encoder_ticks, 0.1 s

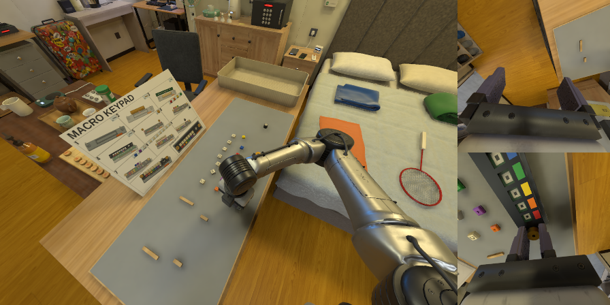R joints 68 42 -75 133 78 -101 157, 362 -140 65, -1 0 -100, -93 -36 0, 20. L joints 159 74 -129 117 118 -108 41, 351 408 337, 0 0 -100, 0 -100 0, 94. Torso joints 280. Base. Head -30 54. Camera 223 -36 570, 51 -29 -81, -50 -87 0
2822,2521,1192,3560,2937,901,3835,20,3853,2893,584,3382,3386,822,2519,94,280,0,0,2048,1710,2666

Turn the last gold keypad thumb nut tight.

2822,2521,1193,3559,2937,901,3839,35,3854,2894,584,3382,3386,821,2519,94,280,0,0,2048,1712,2665
